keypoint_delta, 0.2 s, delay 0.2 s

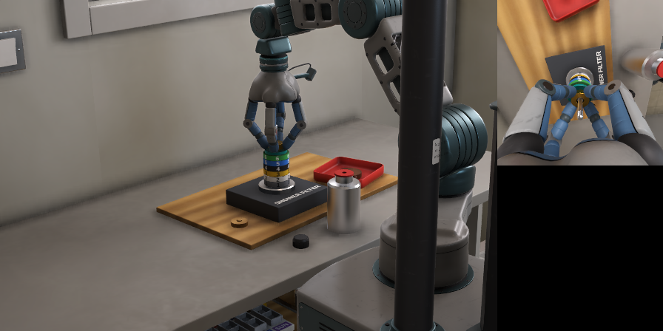R 40 547 1696, 0 100 0, -21 0 -98, 25, tips 0 -22 156, 22 0 156, 0 22 156, -22 0 156. Base. Camera 702, -1 33 94, 100 3 0

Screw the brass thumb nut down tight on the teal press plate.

R500499500517500470484500530t500510495i481500490m500480490r518500490 B500500500
